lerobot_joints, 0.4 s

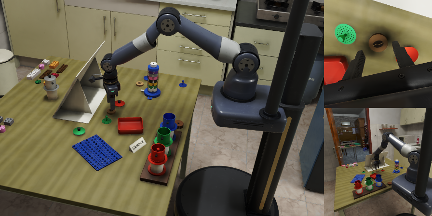R joints 0 73 53 0 55 -27, 656 -4 833, 0 0 -100, 45 -89 0, 56. Torso joints 586. Base. Camera 309 1411 1813, 6 -82 -57, -99 -10 5
{"j1.pos": 0.4, "j2.pos": 72.8, "j3.pos": 52.7, "j4.pos": 0.0, "j5.pos": 54.6, "j6.pos": -27.2, "grip.pos": 51, "t1.pos": 585.7, "forward.pos": 0.0, "left.pos": 0.0, "turn_left.pos": 0.0}

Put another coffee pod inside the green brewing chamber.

{"j1.pos": 0.3, "j2.pos": 73.2, "j3.pos": 52.6, "j4.pos": 0.0, "j5.pos": 54.3, "j6.pos": -27.1, "grip.pos": 51, "t1.pos": 585.6, "forward.pos": 0.0, "left.pos": -0.1, "turn_left.pos": 0.0}
